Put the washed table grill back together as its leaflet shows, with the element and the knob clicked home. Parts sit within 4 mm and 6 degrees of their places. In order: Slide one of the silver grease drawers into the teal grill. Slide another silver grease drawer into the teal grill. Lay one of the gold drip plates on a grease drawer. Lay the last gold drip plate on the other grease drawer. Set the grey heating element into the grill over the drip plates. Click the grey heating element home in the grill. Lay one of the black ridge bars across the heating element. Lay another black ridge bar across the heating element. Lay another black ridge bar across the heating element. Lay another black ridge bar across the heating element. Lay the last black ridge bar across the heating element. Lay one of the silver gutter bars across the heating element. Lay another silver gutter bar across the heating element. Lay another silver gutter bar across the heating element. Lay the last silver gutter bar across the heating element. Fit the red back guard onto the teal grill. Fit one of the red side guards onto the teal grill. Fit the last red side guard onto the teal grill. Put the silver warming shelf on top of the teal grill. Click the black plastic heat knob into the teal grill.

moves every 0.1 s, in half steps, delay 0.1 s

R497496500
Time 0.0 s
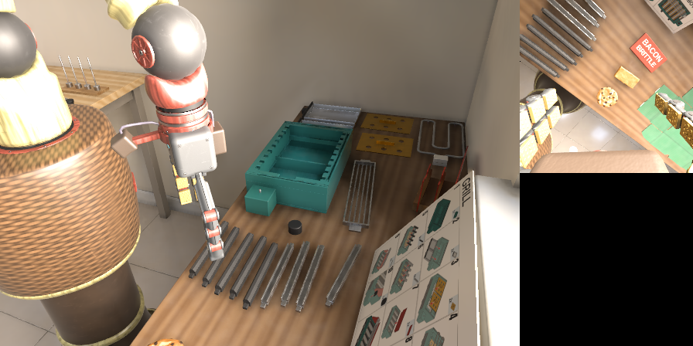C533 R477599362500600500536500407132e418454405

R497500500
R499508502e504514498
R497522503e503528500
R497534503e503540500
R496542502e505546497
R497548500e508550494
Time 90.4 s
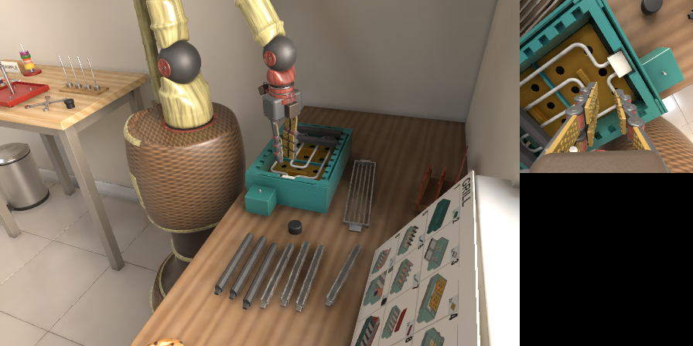C533 R509639474501600502416502445024e459490517

R451502401497538503500
R450502403497540500500
R450500403497540500500
R450500403497538500500
R450502403499538502500
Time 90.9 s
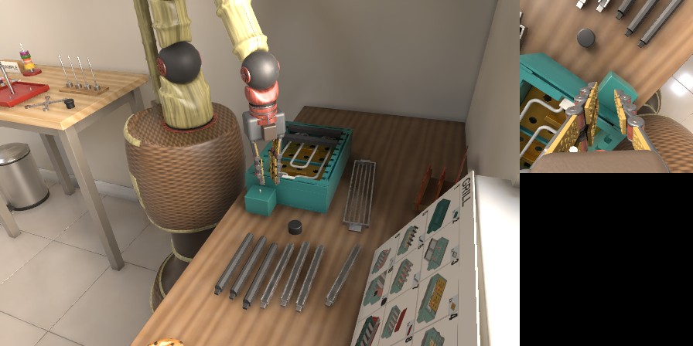C533 R498639450501600501403501476024e458492505

R450506403499538502500
R453508402497538503500
R453516405497538503500
R454528408499538502500
R458548419497538500500
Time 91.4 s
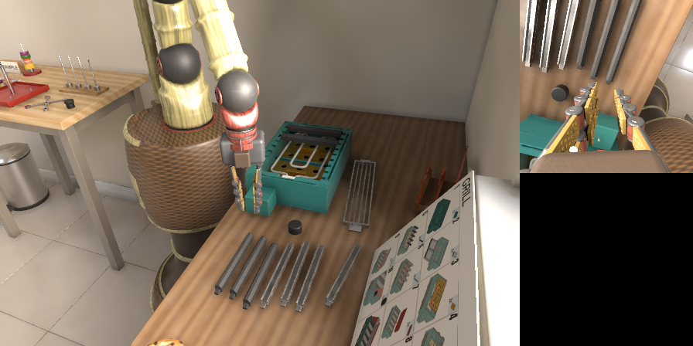C533 R486642425500600501400500509024e457499489

R465562433497538500500
R479562460497532500500
R490552481499526502500
R497530497499516502500
R500510503497506500500
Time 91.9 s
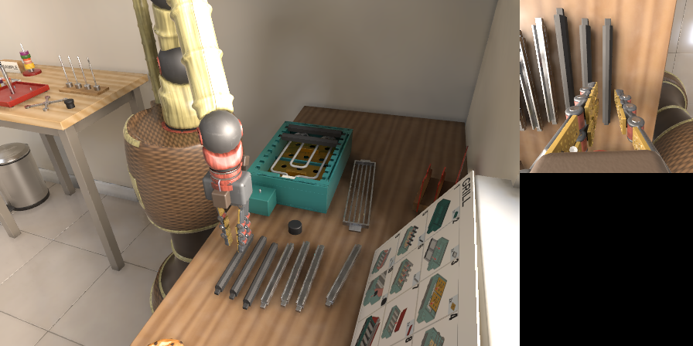C533 R480656413500600501407500536024e458508477

hold
hold
hold
hold
hold
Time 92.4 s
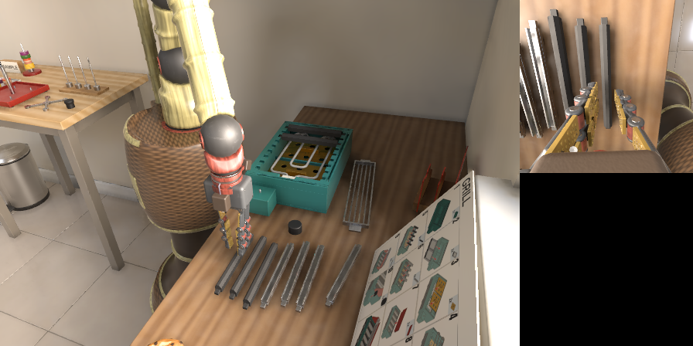C533 R480657413500600500407500537024e458507477

R500498500
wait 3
R497514503
R496530505
R496540505
R499532502499500502484
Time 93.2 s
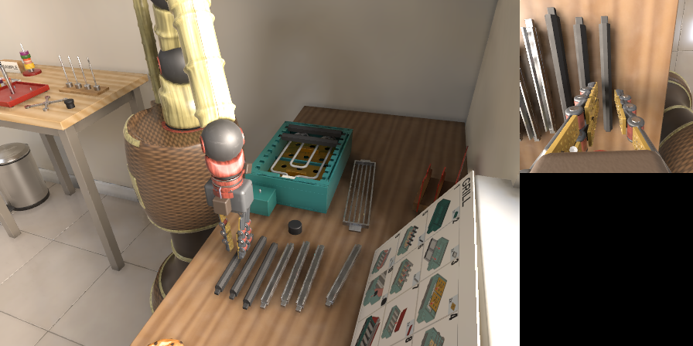C533 R480661413500600500407500537024e459510474

R499522504
R500508503
hold
hold
hold
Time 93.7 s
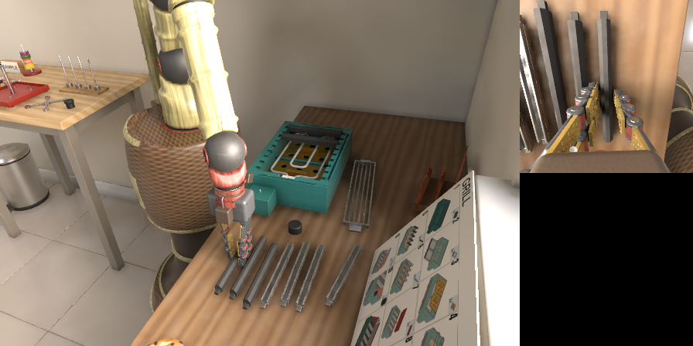C533 R480665414500600500407500537016e460512473

hold
hold
hold
R499478502
R499456502498498499500
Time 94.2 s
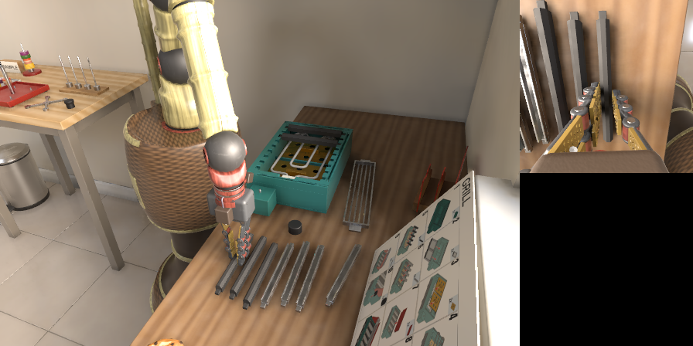C533 R480665414500600500407500537015e459512473

R502428507498486499500
R508414519500472500500
R517414537500464500500
R525424554500462500500
R534440569502462501500
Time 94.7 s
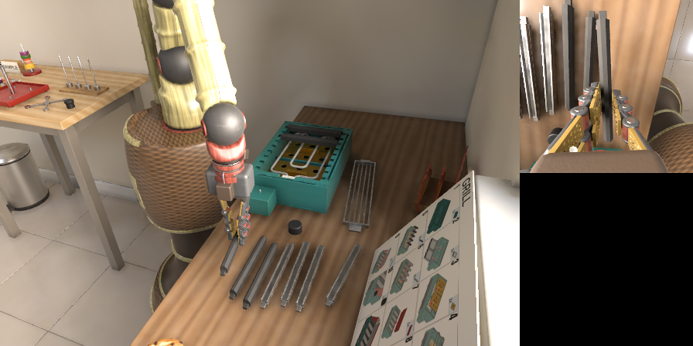C533 R482648419500600499402500518015e457500487

R539452576502460501500
R540466581503460500500
R541474585501462498500
R542480588501462498500
R542484588501460498500
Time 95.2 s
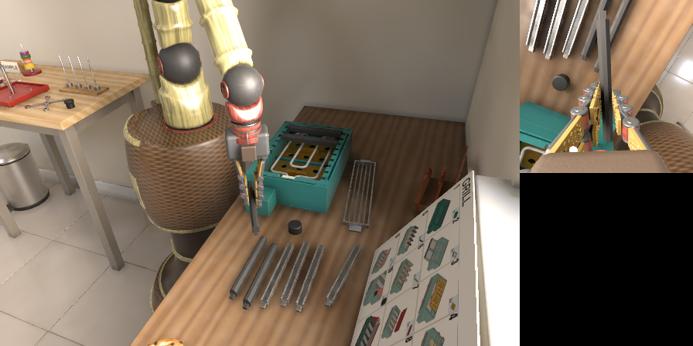C533 R492639438500600499401500485015e457493503

R542488588501460498500
R542490588501462498500
R542490588501462498500
R540490587501462498500
R542490588501460498500
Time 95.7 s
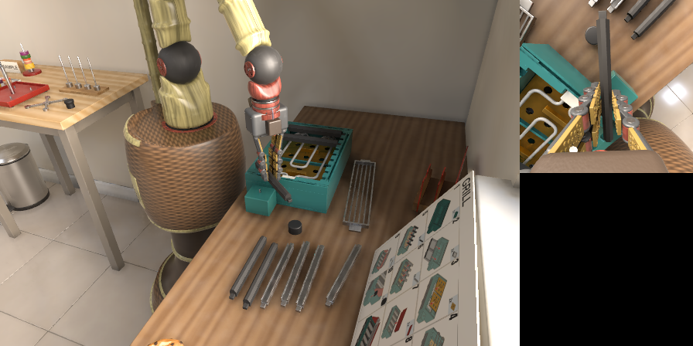C533 R503637460500600499412500452015e458490515

R542490588503460500500
R542490588503462500500
R542490588501462498500
R542490588501462498500
R542490588501460498500
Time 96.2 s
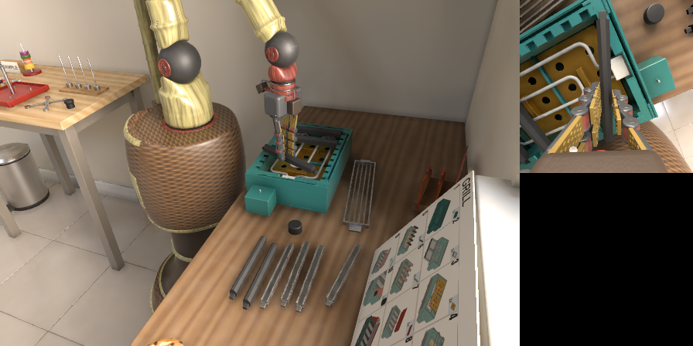C533 R514636482500600499433499426015e458488524

R542494588501462498500
R540502581501462498500
R529516560503468500500
R516524534503476500500
R504518514501488498500
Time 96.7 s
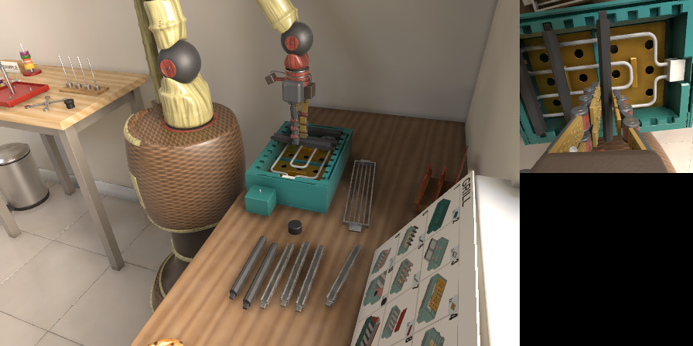C533 R524638501499600500459499409015e462489527

hold
hold
hold
hold
R500502500
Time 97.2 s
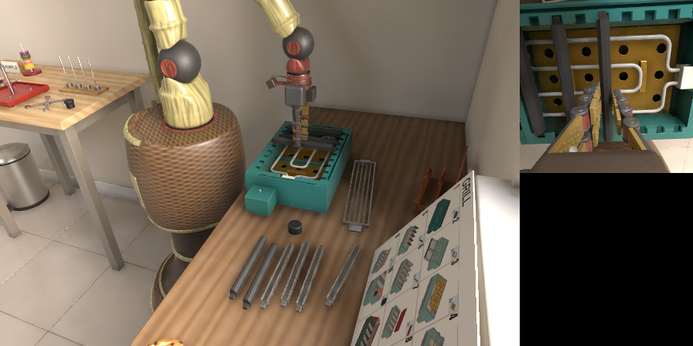C533 R524640502500600500462500407015e463489527

R498510499501498498500
R497514500
R497512500
R497510500
R497512500500500500510
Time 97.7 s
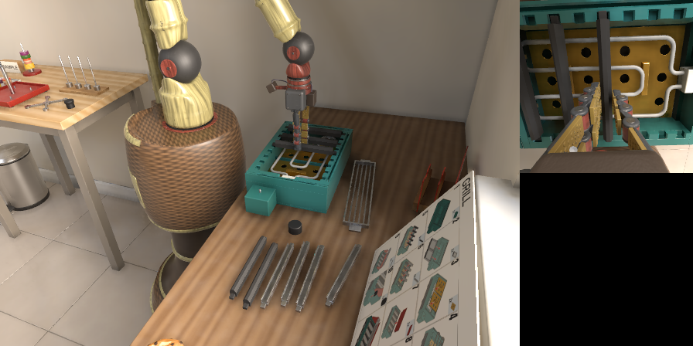C533 R524643502500600501463501407015e466491526

R496508502500500500509
hold
hold
hold
R499496502
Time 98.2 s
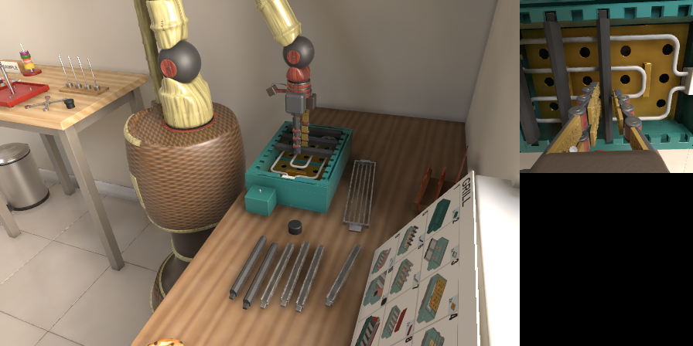C533 R524645502500600501463501407025e467491525

hold
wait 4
R496496499
hold
hold
hold
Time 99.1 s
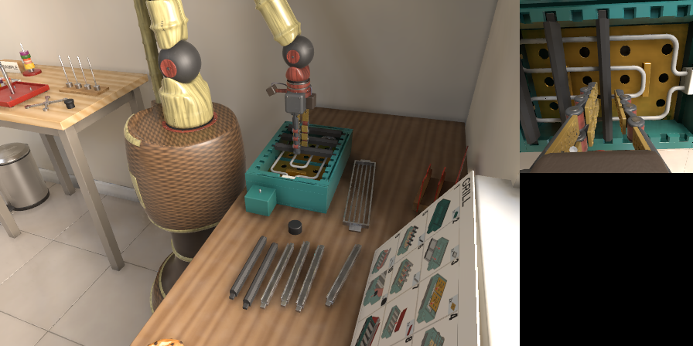C533 R524645501500600501463501407024e467491525

R497478500500502500500
R495460496500506500497
R487454471498518499500
R475468446500530500500
R469484424500536500500
R467496417499538502500
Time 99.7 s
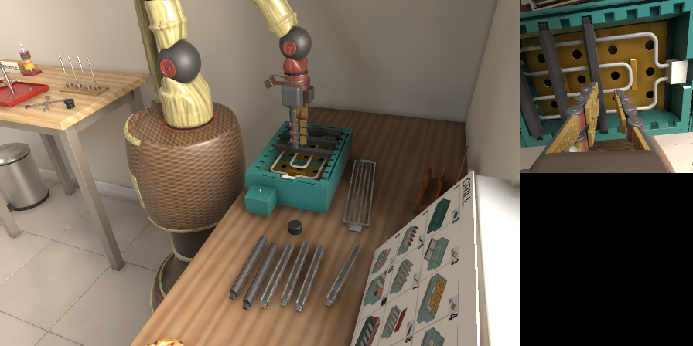C533 R521637494501600501450501414021e460489525

R466500415499538502500
R464502414499538502500
R465500413499538502500
R464502414499538502500
R464500414497538500500
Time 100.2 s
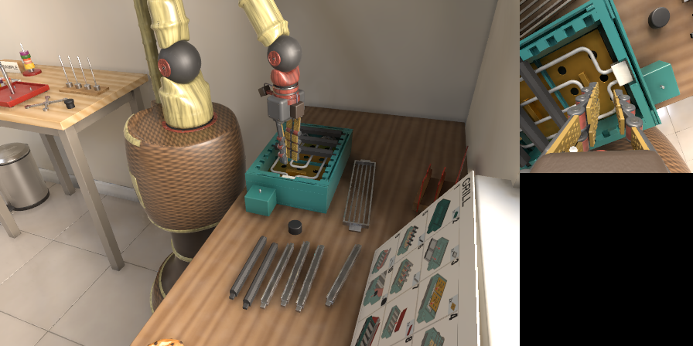C533 R512638472501600502424501435021e461490516

R464502414497538500500
R464500414497538500500
R466502415499540502500
R467500414499540502500
R467502414499538502500
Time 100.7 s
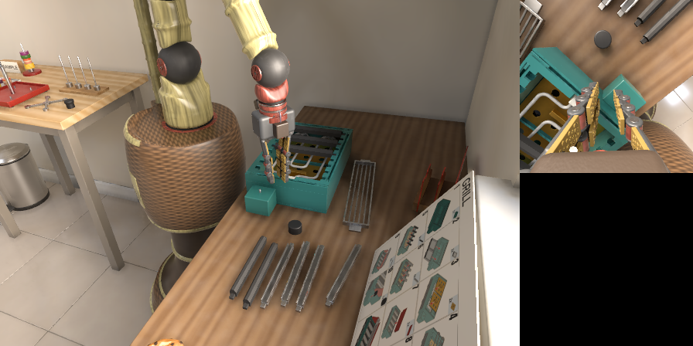C533 R504639451501600501407501464021e461493505

R464502414497538500500
R463504416497538500500
R464506414499538502500
R466510415499538502500
R467518417499538502500
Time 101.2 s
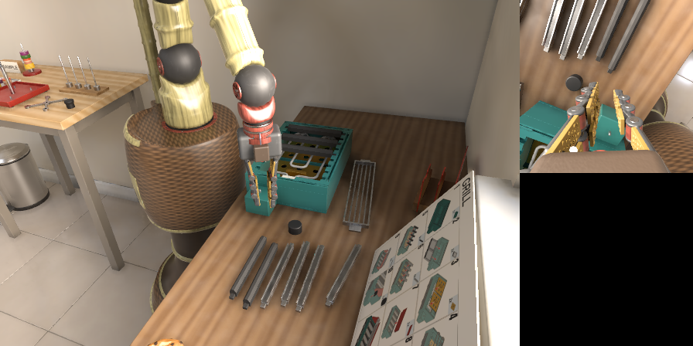C533 R496640429501600501400501496021e460498492

R468526422497538500500
R472542430497538500500
R476556444497536500500
R484560466499532502500
R493552484499526502500
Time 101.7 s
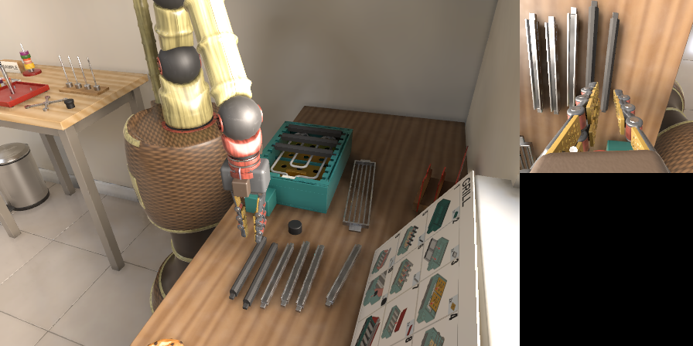C533 R489651411501600501404500528021e461507477

R497530497497514500500
R499508502
hold
hold
hold
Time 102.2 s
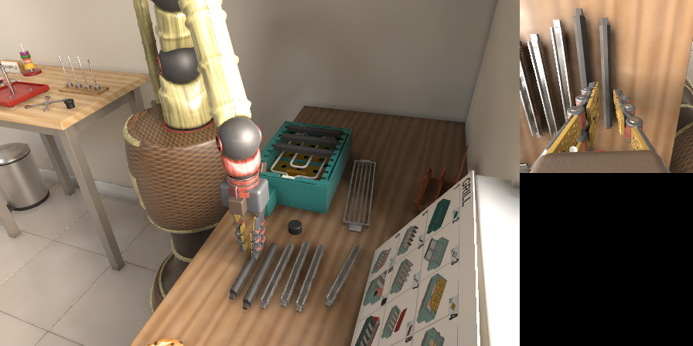C533 R488656410500600500407500537021e462509475

hold
hold
hold
R499498502
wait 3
R497514503500502500500
R496530505
R496540505
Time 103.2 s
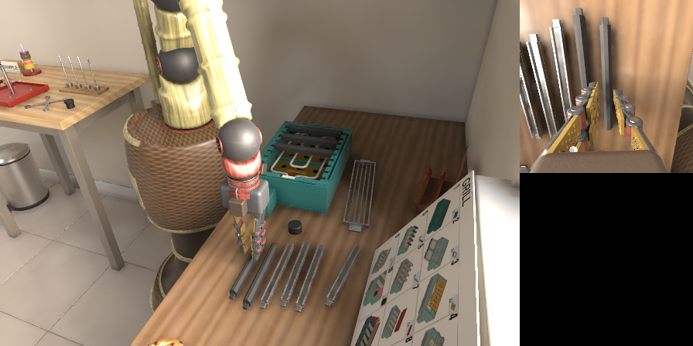C533 R488660410500600500407500537021e463511474

R499534502497500500487
R499520502
R499508502500500500500
hold
hold
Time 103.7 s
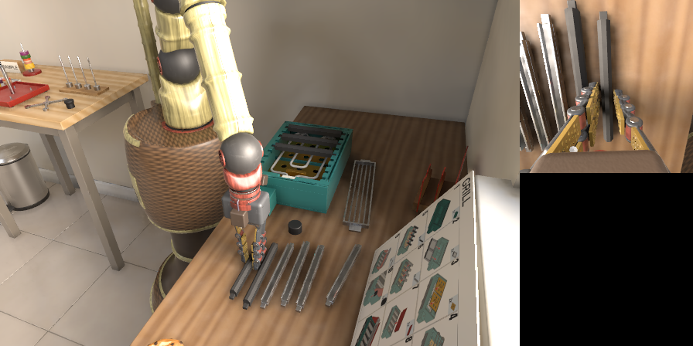C533 R488665410500600500407500537019e464514471

hold
R499496502
hold
hold
hold
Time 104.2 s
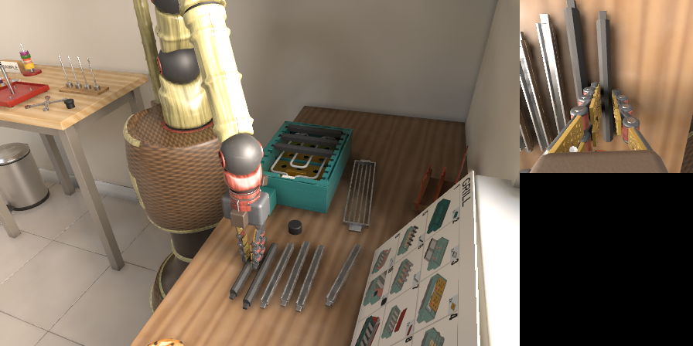C533 R488665410500600500407500538015e464514471

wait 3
R499494502
hold
hold
R497474500
R497452503498496499500
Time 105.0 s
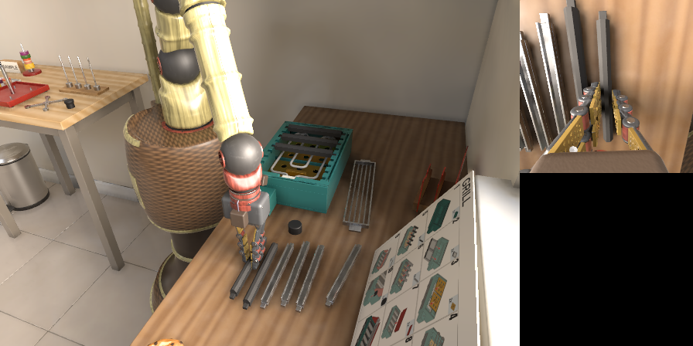C533 R488665410500600500407500537015e464514472

R502430507498486499500
R505422517500472500500
R510422529500464500500
R516432544500462500500
R521442556500462500500
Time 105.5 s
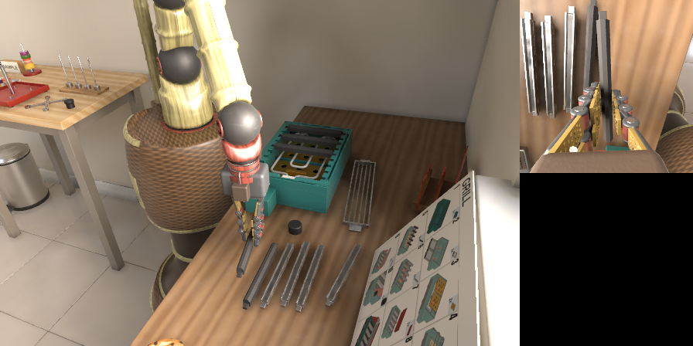C533 R490648416501600499401501515015e461503483

R524452563502462501500
R524462569502462501500
R526470573500462500500
R528476574500462500500
R528480574500460500500
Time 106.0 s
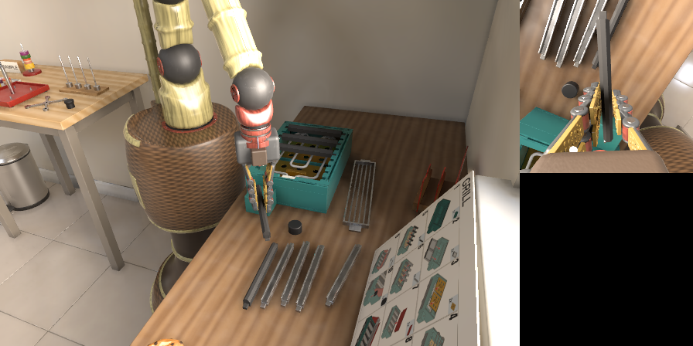C533 R497639433500600499402500482015e460495497

R528484574501460498500
R526486575501460498500
R527488578503462500500
R528490577502460501500
R528490577501460498500
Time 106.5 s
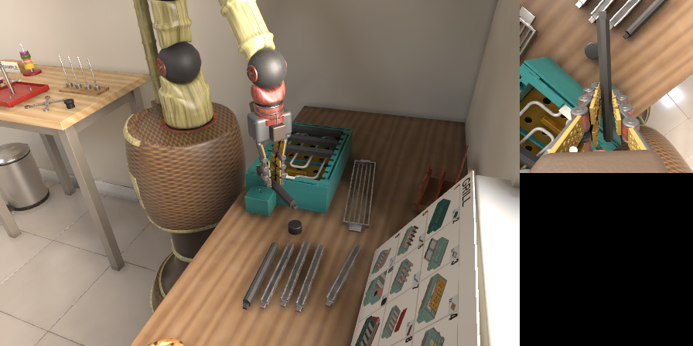C533 R505637452500600499414499449015e460492509

R528490577501462498500
R526488575501462498500
R528490574501462498500
R528490577501462498500
R529490575501462498500
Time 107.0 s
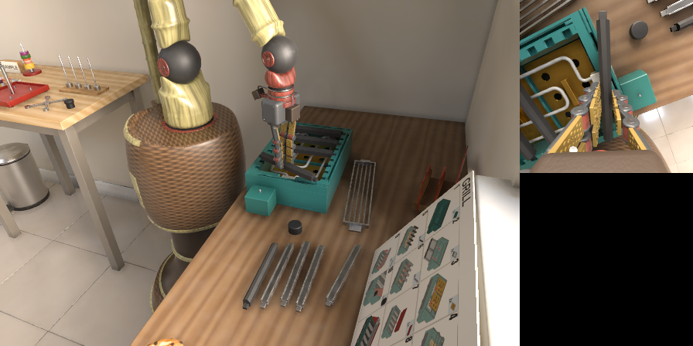C533 R512635471500600499436499423015e459489518

R528494577501462498500
R526500573501464498500
R520514555501470498500
R512524533501478498500
R504520514503488500500
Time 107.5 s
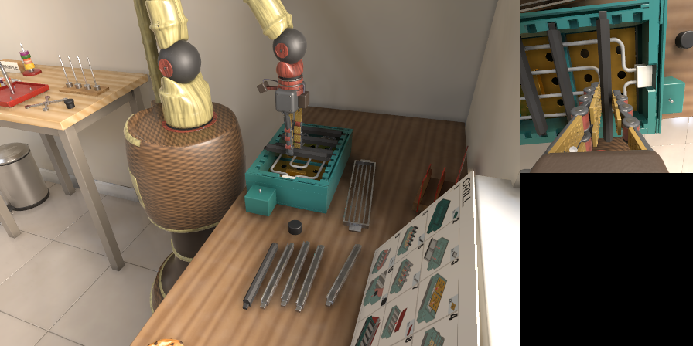C533 R518638486500600500460500408015e461489523

hold
hold
R496494502498500499500
hold
R499494502
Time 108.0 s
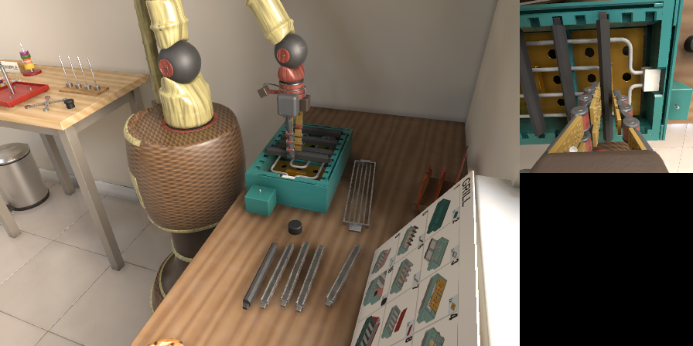C533 R518640487500600500462500407015e462490522

R498496499
R496500499
R493506502
R496512502498500499500
R497516503
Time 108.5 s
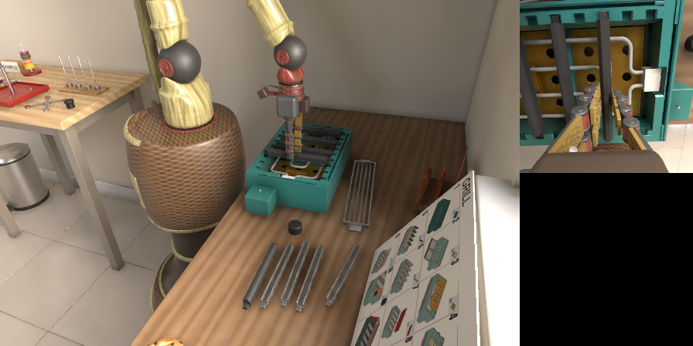C533 R518642487500600500462500407015e463490522

R497516500
R497512500500500500510
R497504500500500500509
hold
hold
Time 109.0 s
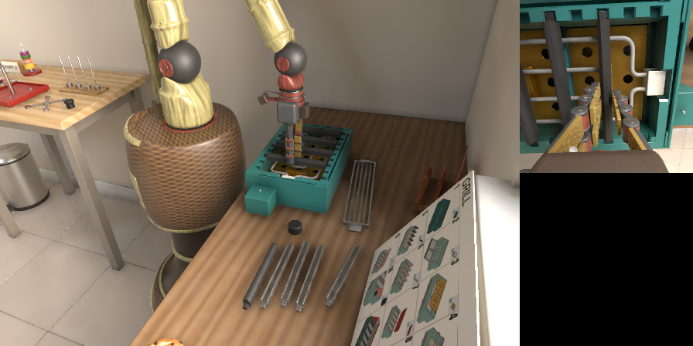C533 R518645487500600500462500407019e465492520

hold
hold
hold
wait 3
R497478500500502500500
R497458495500506500497
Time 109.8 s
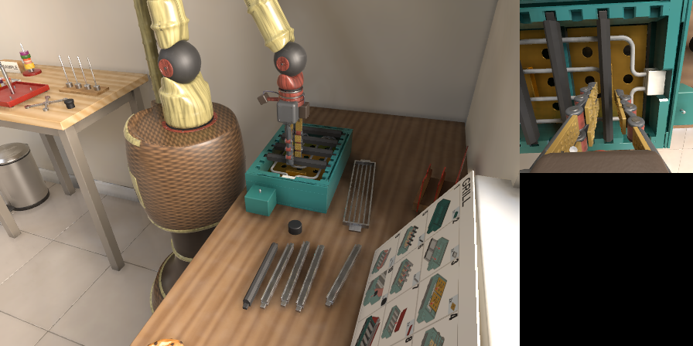C533 R518644487500600500462500408024e464491521

R491456472500516500500
R482472449500528500500
R480488430500534500500
R478496425500536500500
R477502424499538502500
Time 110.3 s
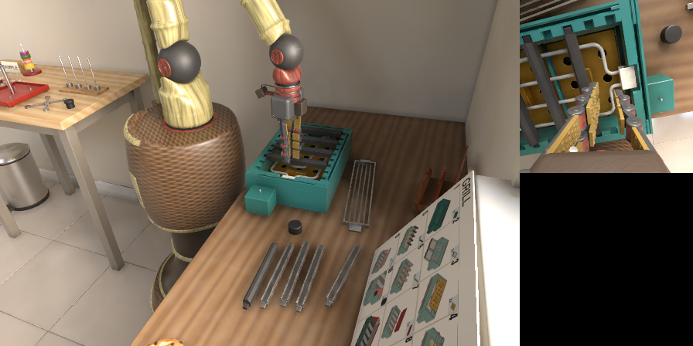C533 R514638474500600500442501418021e461490518

R477502424497538500500
R475502426497538500500
R477502424497538500500
R477504424499538502500
R478504425500538500500
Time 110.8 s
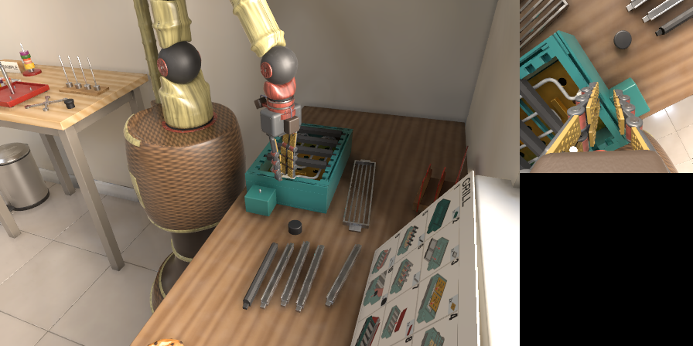C533 R509639455500600500418500442021e463493508

R478502425498538499500
R478502425497538500500
R475502426497538500500
R477504424499538502500
R477502424499538502500
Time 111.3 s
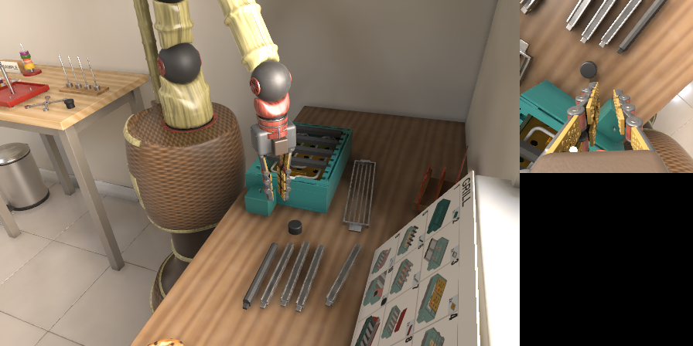C533 R504641435500600500404500472021e464497497

R478504425497538500500
R478504425498538499500
R477506427498538499500
R477512427498538499500
R480520430499538502500
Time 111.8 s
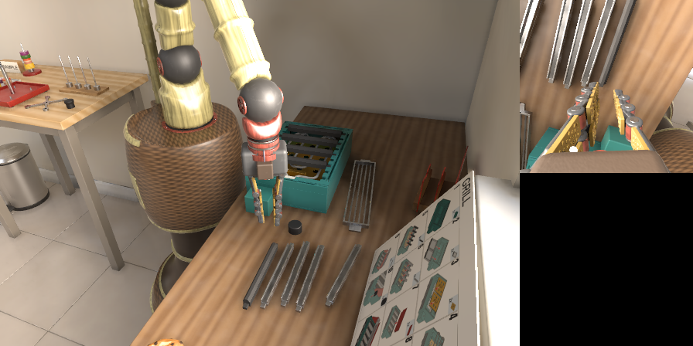C533 R499643416501600500400501506021e464502485

R481532435499536502500
R483540445497534500500
R486546463498530499500
R494544482498524499500
R497528495497514500500
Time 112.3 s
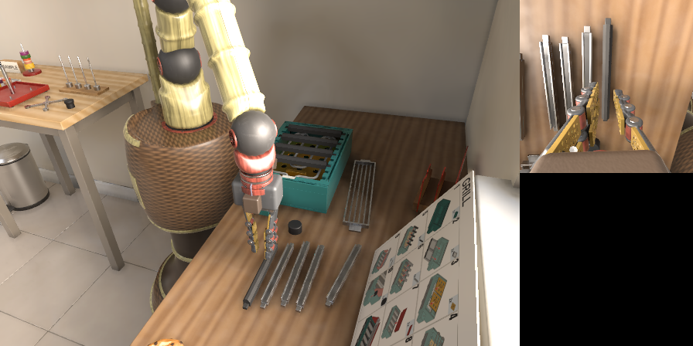C533 R495654404500600500406500533021e465511473

R499508502497506500500
hold
R497496503
hold
hold
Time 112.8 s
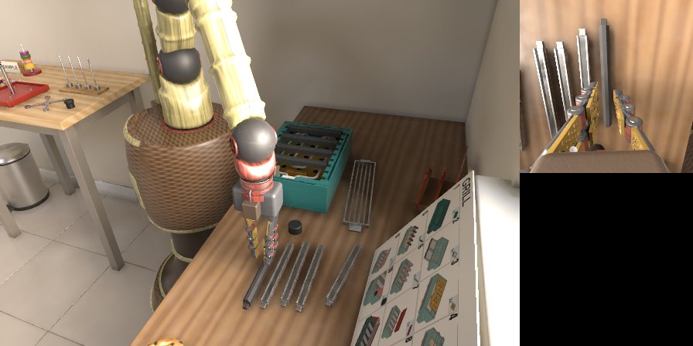C533 R495655404500600499407500536021e465512473

hold
R499498502
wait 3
R497516500
R497534500
R497544503501500498500
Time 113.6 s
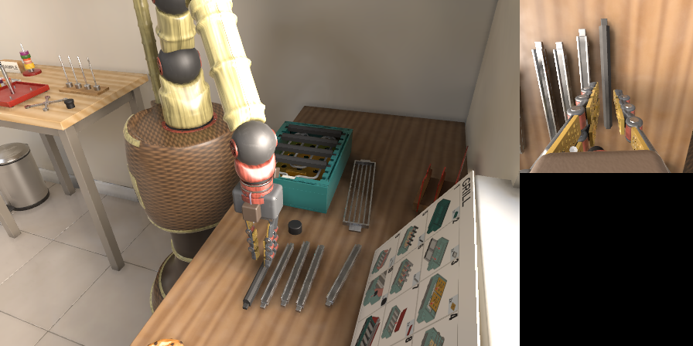C533 R495659404500600499407500536021e466514471

R499534502501500498487
R499520502
hold
hold
hold
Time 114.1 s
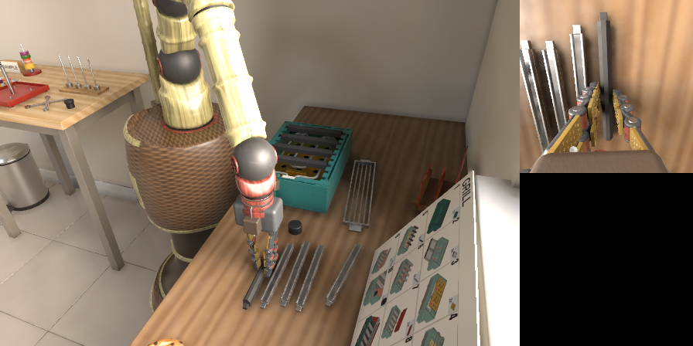C533 R495664404501600500407501536016e467517468

hold
hold
hold
hold
hold
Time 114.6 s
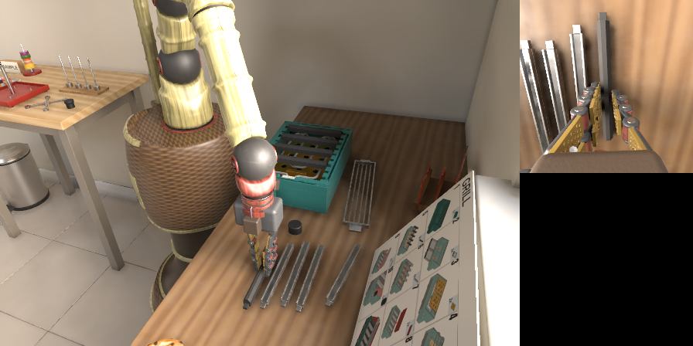C533 R495664404501600500407500536015e467517468

hold
hold
R499476502
R497458503500498500500
R500438510497484500500
R502434523500472500500
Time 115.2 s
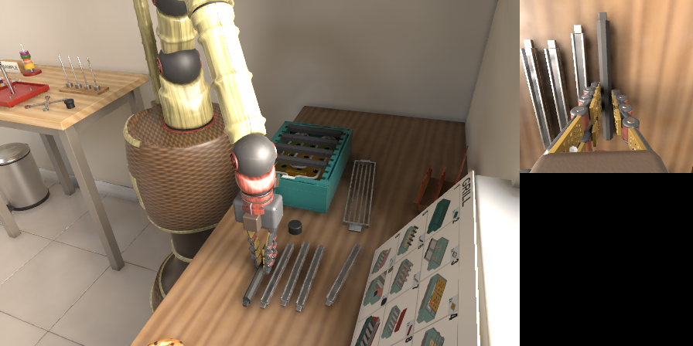C533 R495660404501600500406500535015e466513472

R508438538500464500500
R512450549500462500500
R513460560500462500500
R514464563500462500500
R514468563500462500500
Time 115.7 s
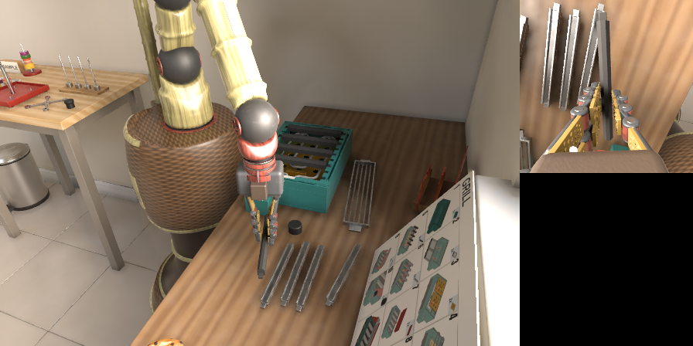C533 R498648415501600499400501503015e464504484

R514472563500462500500
R512476564500462500500
R514476565501462498500
R514476565503462500500
R514474565502462501500
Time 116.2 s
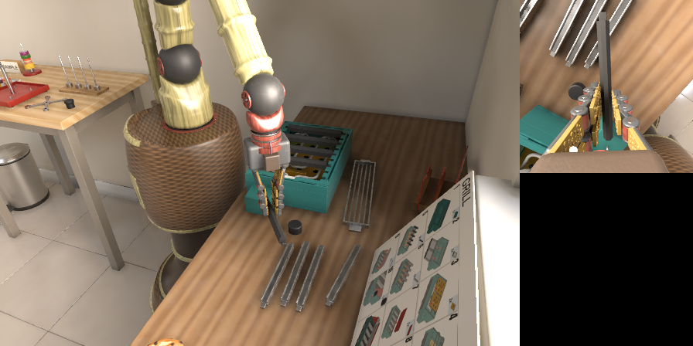C533 R502642433501600500406500467015e463497495

R512476564500462500500
R512476564500462500500
R513476567501462498500
R514474565501462498500
R514474565501462498500
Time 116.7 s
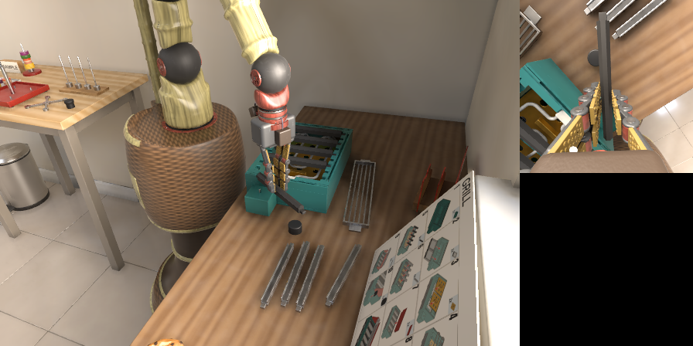C533 R506637448500600499420500440015e461492507

R512476564500462500500
R514480565500462500500
R514482565500464500500
R514492565503464500500
R512502561503464500500
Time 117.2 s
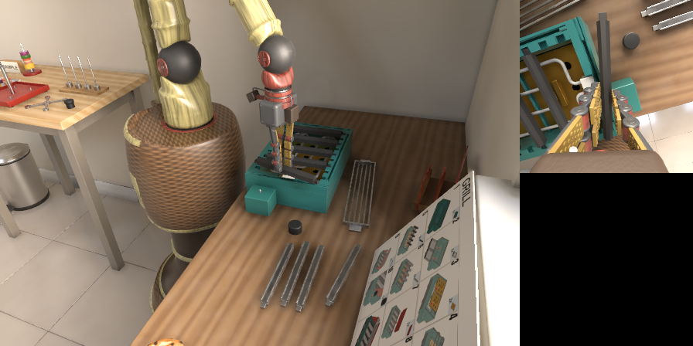C533 R510633464500600499444499417015e458489517

R509520543501468498500
R504530524501476498500
R500522510501488498500
R497506503
R499494502498500499500
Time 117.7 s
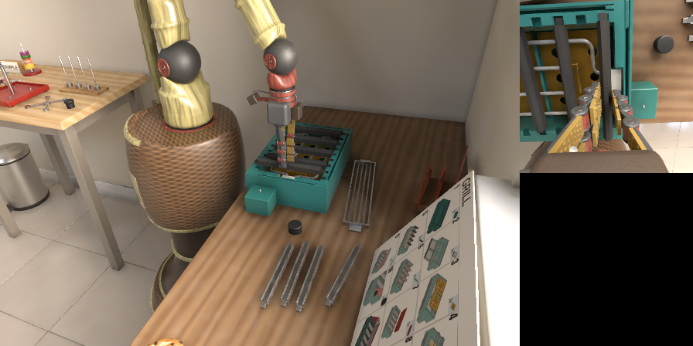C533 R512639472500600500463501407015e460490517

hold
hold
R498504499
R498514499
R497518500
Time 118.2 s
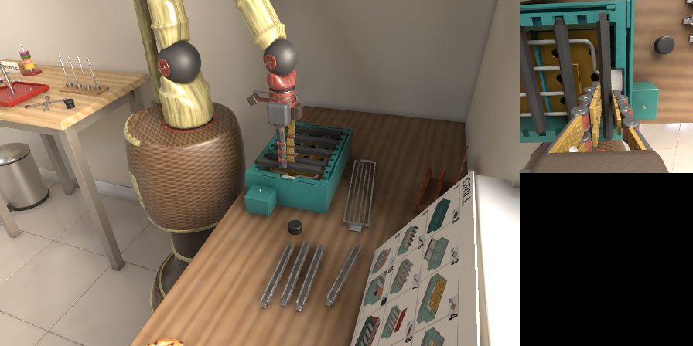C533 R512640472500600500463500407015e461491516

R497518500500500500510
R496510502500500500509
hold
hold
R497496503
